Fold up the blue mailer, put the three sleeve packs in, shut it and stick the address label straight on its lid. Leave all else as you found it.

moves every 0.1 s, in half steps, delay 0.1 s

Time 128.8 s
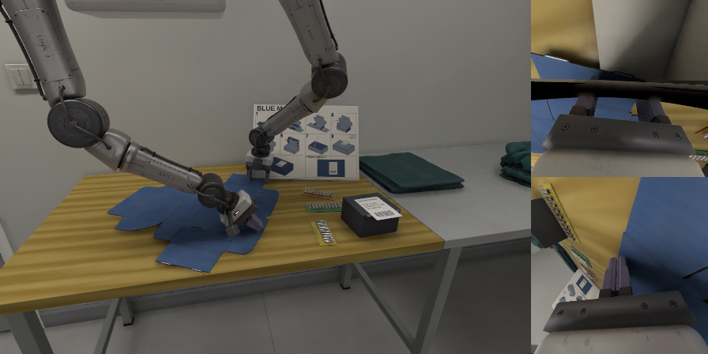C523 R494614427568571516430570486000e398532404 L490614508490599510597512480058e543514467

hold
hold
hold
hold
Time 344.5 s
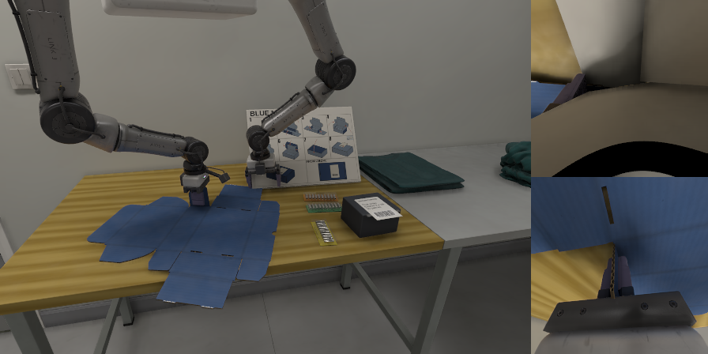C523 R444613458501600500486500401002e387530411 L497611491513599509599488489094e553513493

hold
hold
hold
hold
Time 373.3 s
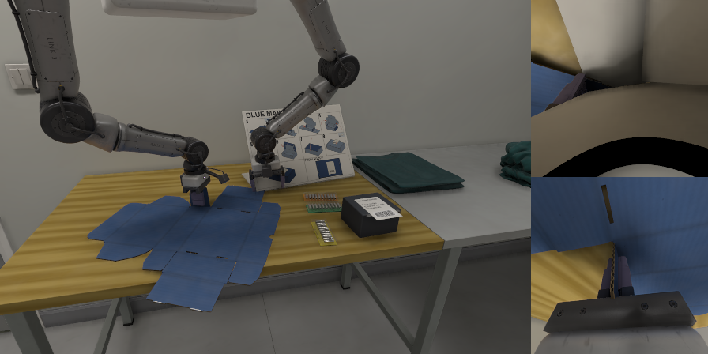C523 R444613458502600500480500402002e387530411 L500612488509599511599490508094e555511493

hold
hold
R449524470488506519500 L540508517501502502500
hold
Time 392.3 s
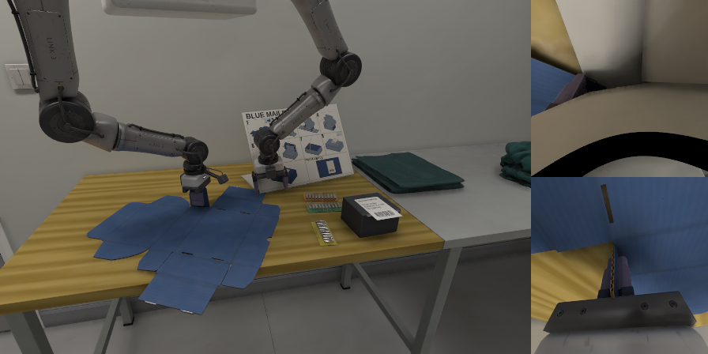C523 R444613457501600499476499403002e386530412 L503612486508599513598490515094e557510492

hold
hold
L541508519
hold
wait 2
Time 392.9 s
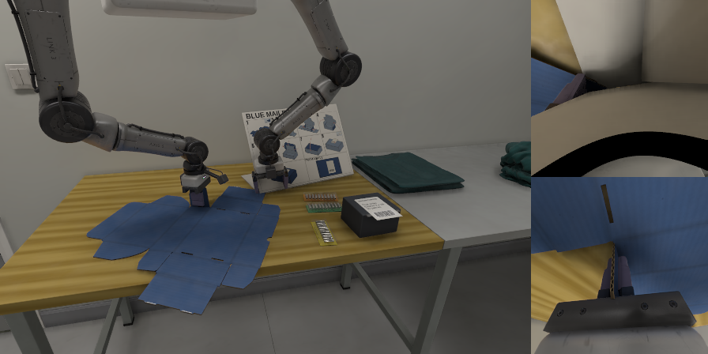C523 R444613457501600499476499403002e386530412 L503612486508599513598490515094e557510492

hold
hold
L539510520499498504500
hold
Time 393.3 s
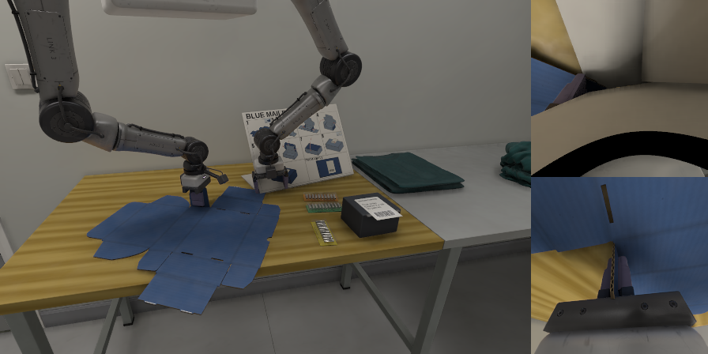C523 R444613458501600499476499403002e386530412 L503612486508599513598490515094e557510492

L539508520
hold
L541508519501498502500
hold
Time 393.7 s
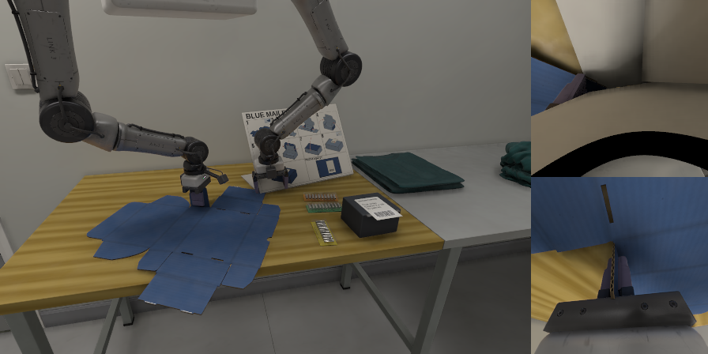C523 R444613458501600499476499403002e386530412 L503612486508599513598490515094e557510492

hold
hold
hold
hold
hold
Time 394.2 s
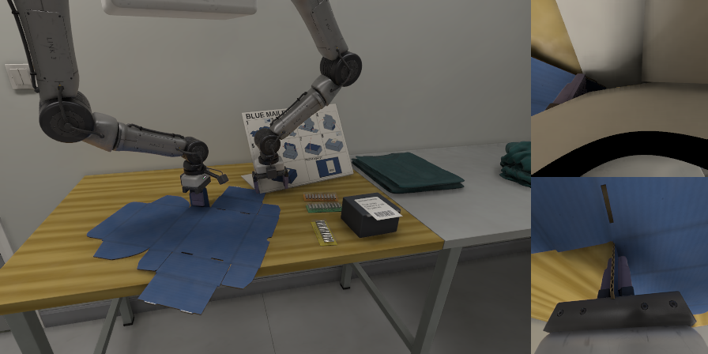C523 R444613458501600499476499403002e386530412 L503612486508599513598490515094e557510492

hold
hold
hold
L540508517
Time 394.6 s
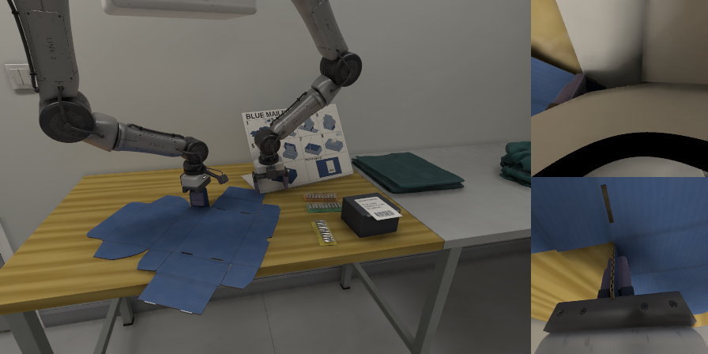C523 R444613457501600499476499403002e386530412 L503612486508599513598490516094e557510492

R449522476490508519500
hold
hold
hold
hold
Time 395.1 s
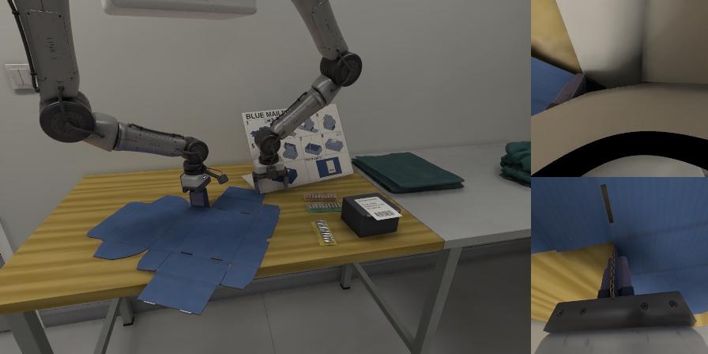C523 R444613458501600499475499403002e386530412 L503612486508599513598490516094e557510492

L539508520501498504500
R451520475492506518500
hold
hold
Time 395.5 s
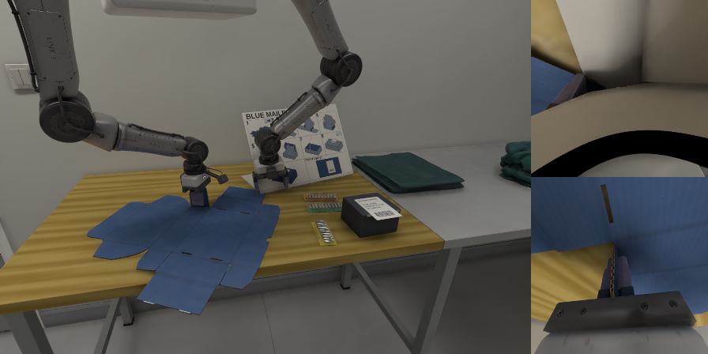C523 R444613458501600499475499403002e386530412 L503612486508599513598490516094e557510492

hold
hold
R451522475
hold
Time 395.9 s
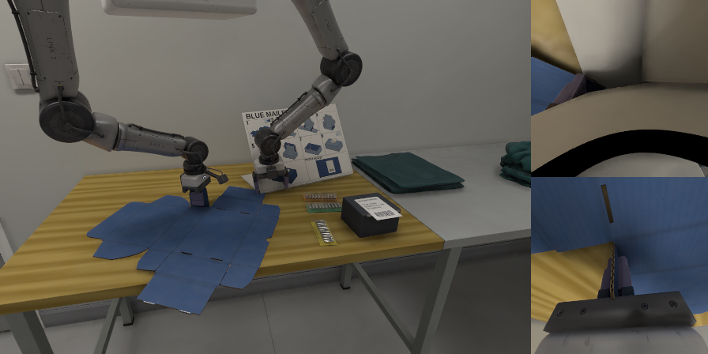C523 R444613458501600499475499403002e386530412 L503612486508599513598490516094e557510492

hold
hold
hold
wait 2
L541508519
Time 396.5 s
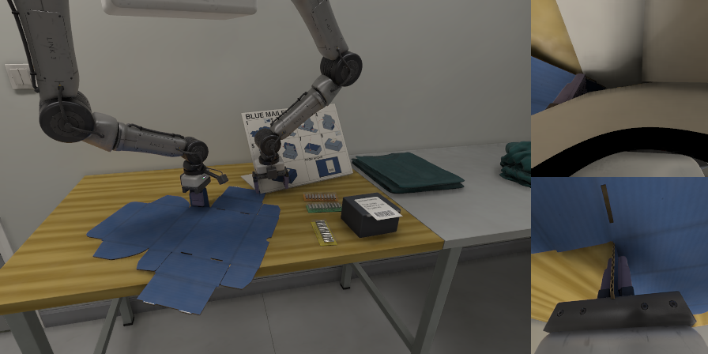C523 R444613457501600499475499403002e386530412 L503612486507599514598490516094e557510492

R449520476
hold
hold
hold
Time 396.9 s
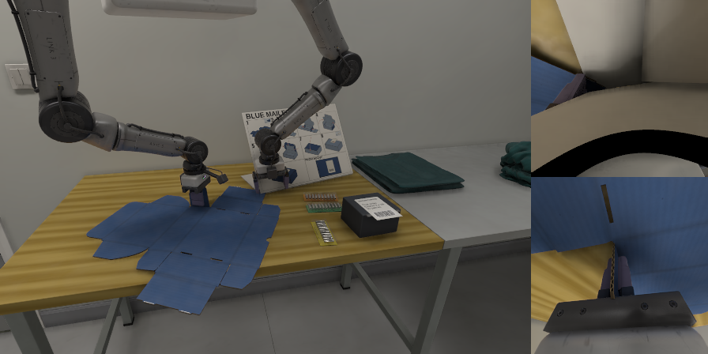C523 R444612457501600499475499403002e386530412 L503612486507599514598491517094e557510492

hold
hold
hold
hold
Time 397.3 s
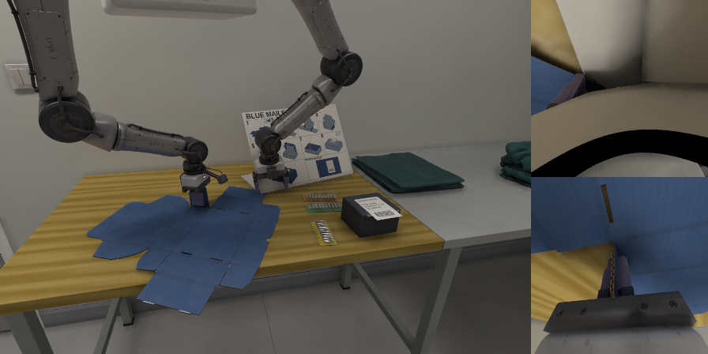C523 R444612458501600499475499403002e386530412 L503612486507599514598491517094e557510492

hold
hold
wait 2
R451522475
hold
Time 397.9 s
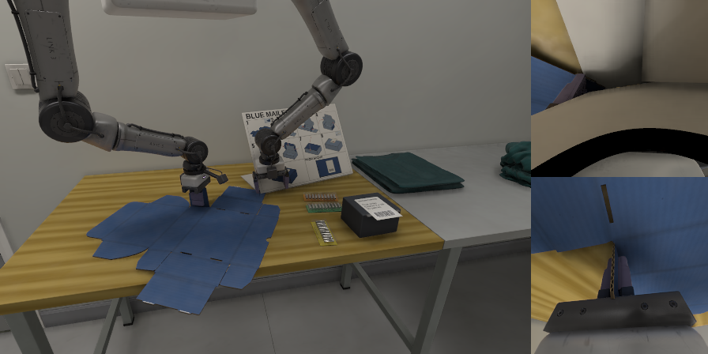C523 R443613458501600499475499403002e386530412 L503612486507599514598491517094e557510492

hold
hold
hold
hold
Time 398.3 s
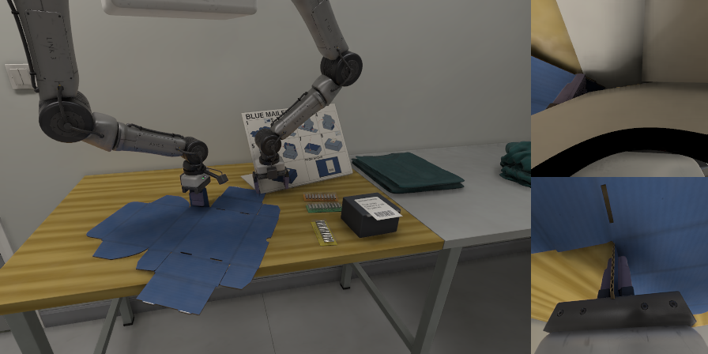C523 R443613457501600499475499403002e386530412 L503612486507599514598491517094e557510492

hold
hold
hold
hold
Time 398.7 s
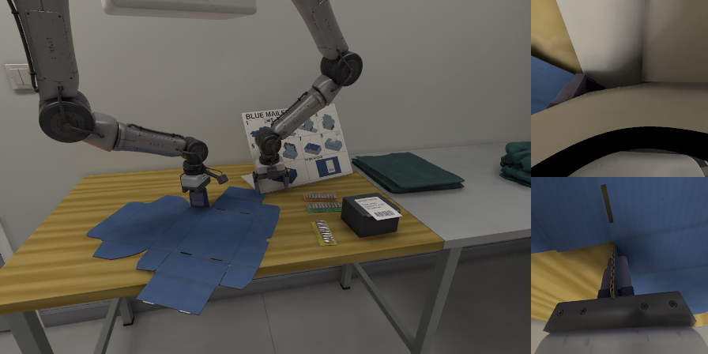C523 R443613457501600499475499403002e386530412 L503612486507599514598491517094e557510492

hold
hold
hold
hold
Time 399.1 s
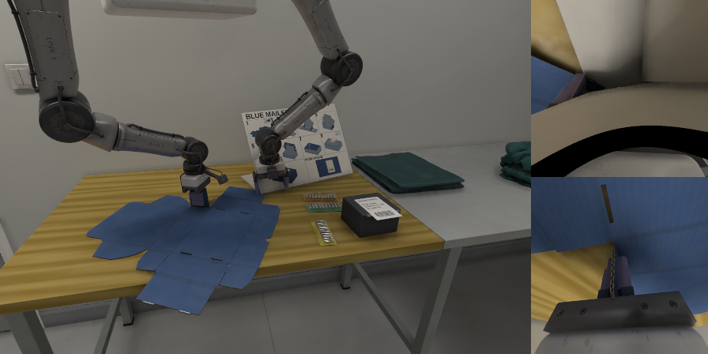C523 R443613457501600499475499403002e386530412 L503612486507599514598491517094e557510492

hold
hold
hold
hold
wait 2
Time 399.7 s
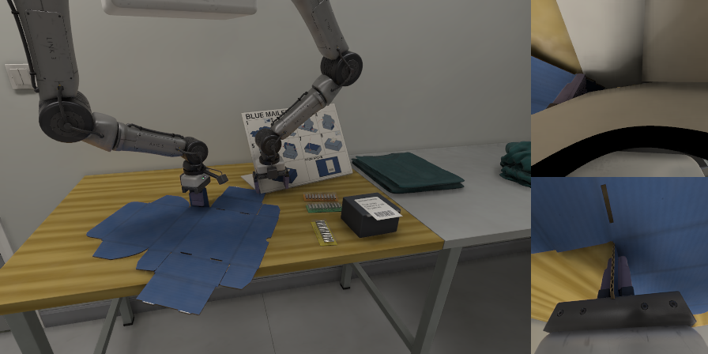C523 R443613457501600499475499403002e386530412 L503612486507599514598491517094e557510492

hold
hold
hold
hold
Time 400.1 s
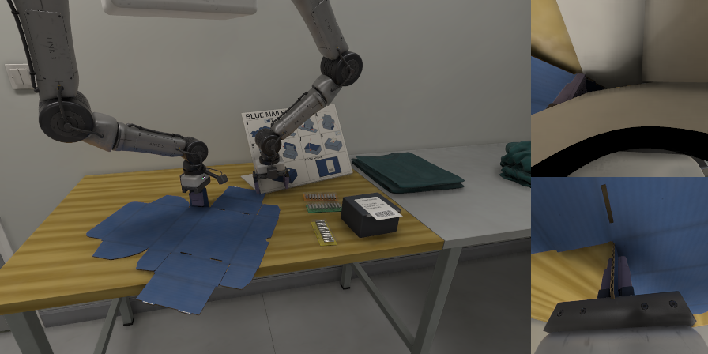C523 R443613457501600499475499403002e386530412 L503612486507599514598491517094e557510492

hold
hold
hold
hold
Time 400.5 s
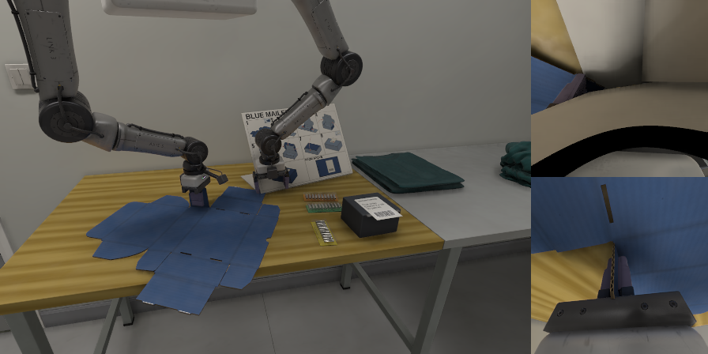C523 R443613457501600499475499403002e386530412 L503612486507599514598491517094e557510492

hold
hold
hold
hold
hold
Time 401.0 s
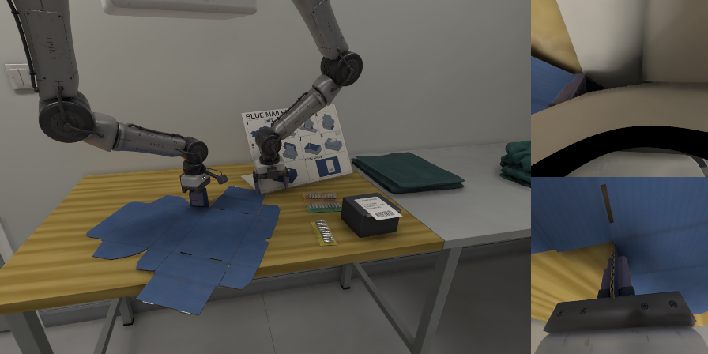C523 R443613457501600499475499403002e386530412 L503612486507599514598491517094e557510492

hold
hold
hold
hold
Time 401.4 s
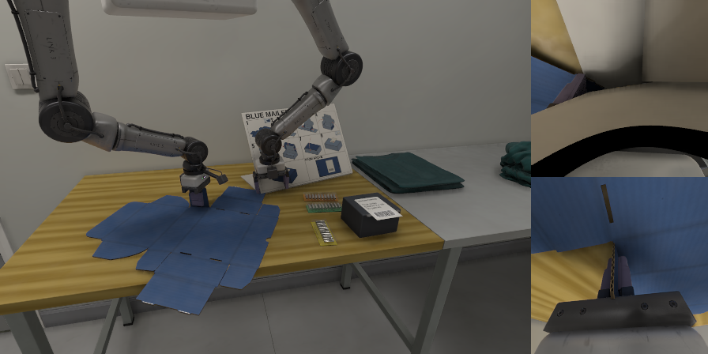C523 R443613457501600499475499403002e386530412 L503612486507599514598491517094e557510492

hold
hold
hold
hold
hold
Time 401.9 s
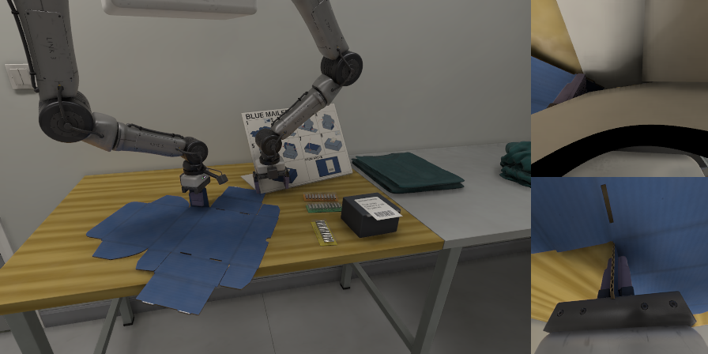C523 R443613457501600499475499403002e386530412 L503612486507599514598491517094e557510492

hold
hold
hold
hold
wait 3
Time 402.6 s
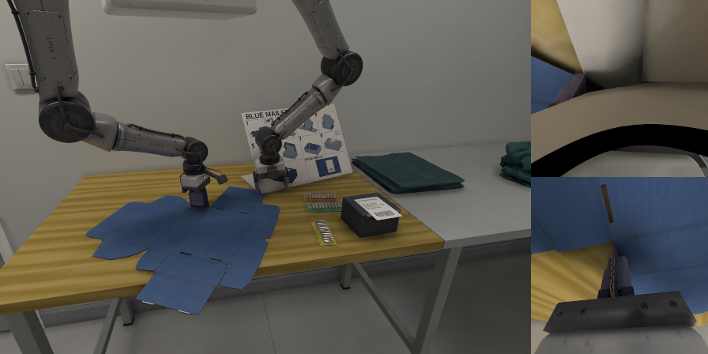C523 R443613457501600499475499403002e386530412 L503612486507599514598491517094e558510492

R451522475
hold
L539508520
hold
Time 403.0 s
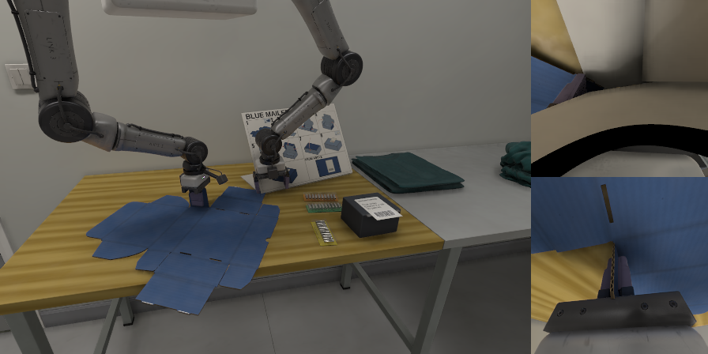C523 R443613457501600499475499403002e386530412 L503612486507599514598491518094e558510492

hold
hold
R450522473
L541508519
hold
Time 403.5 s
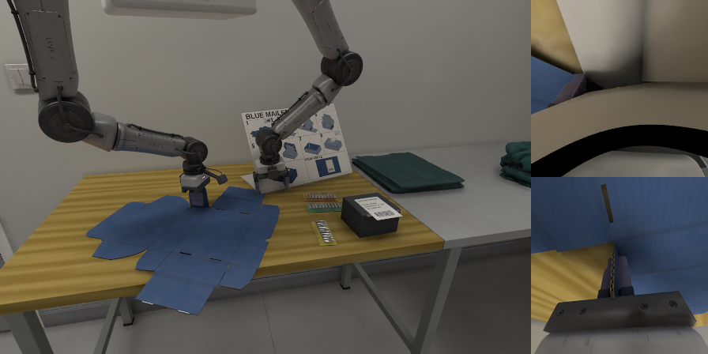C523 R443613457501600499475499403002e386530412 L503612486506599514598491518094e558510492

hold
hold
hold
hold
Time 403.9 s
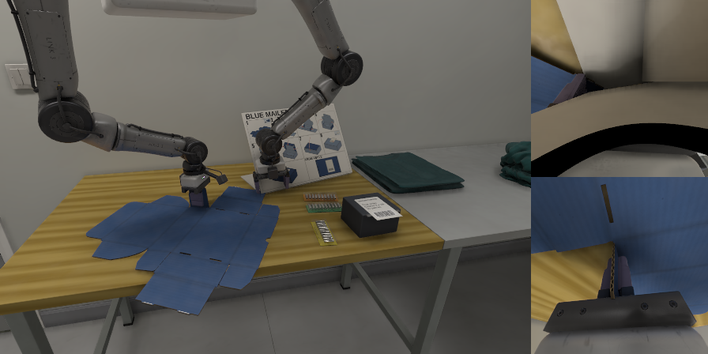C523 R443613457501600499475499403002e386530412 L504612486506599514598491518094e558510492

hold
hold
hold
hold
hold
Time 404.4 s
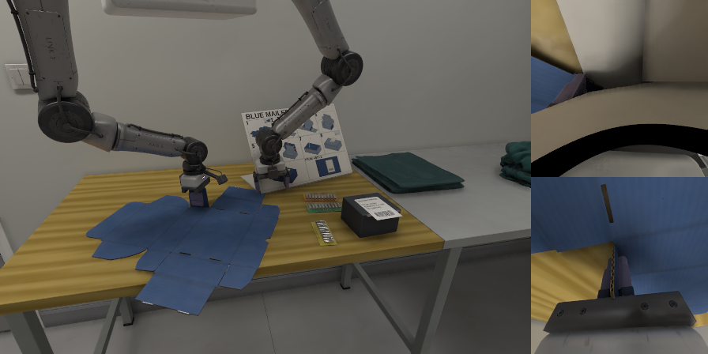C523 R443613457501600499475499403002e386530412 L504612486506599514598491518094e558510492

hold
hold
hold
hold
hold
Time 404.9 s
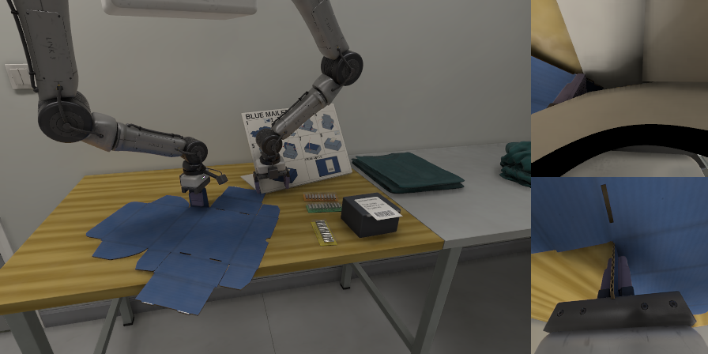C523 R443613457501600499475499403002e386530412 L504612486506599513598491518094e558510492

hold
hold
L539508520
L539508520500504500500
